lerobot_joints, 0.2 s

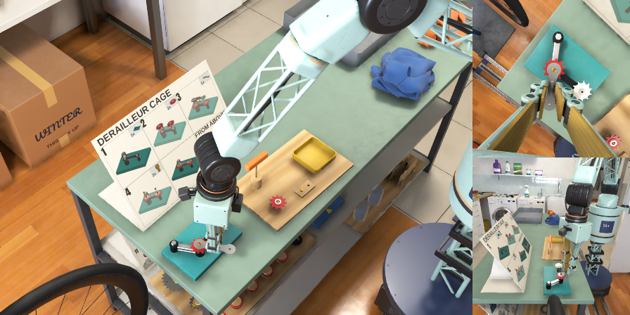R joints 32 53 92 -2 33 28, 762 -458 87, 2 -3 -100, -85 -53 0, 17. Torso joints 224. Camera 1329 122 1385, -48 -43 -77, -68 74 1
{"j1.pos": 31.6, "j2.pos": 53.2, "j3.pos": 92.0, "j4.pos": -1.8, "j5.pos": 33.1, "j6.pos": 27.6, "grip.pos": 10, "t1.pos": 223.9}

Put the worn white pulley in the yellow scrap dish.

{"j1.pos": 31.8, "j2.pos": 52.5, "j3.pos": 92.2, "j4.pos": -1.7, "j5.pos": 33.5, "j6.pos": 25.8, "grip.pos": 32, "t1.pos": 223.9}
